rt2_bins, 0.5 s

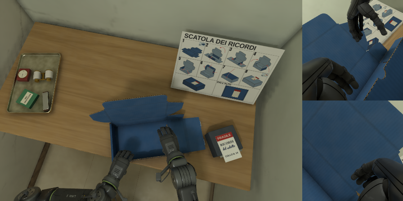R 631 -222 913, 28 19 -94, 79 52 34, 71, tips 12 -3 105, 18 81 105, 4 81 105, -11 82 102, -23 82 89. L 522 -107 870, 47 -8 -88, -87 15 -48, 26, tips 13 -20 104, 18 -59 105, 3 -58 105, -11 -59 102, -23 -61 91. Base. Camera 495 -219 1769, 32 10 -94, 27 -96 -1

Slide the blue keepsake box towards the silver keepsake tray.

0 128 128 128 128 128 128 32 128 128 128 128 128 128 128 128 128 128 128 128 128 128 128 130 124 108 129 140 148 174 128 128 128 128 128 128 128 128 128 128 128 128 128 128 128 128 128 128
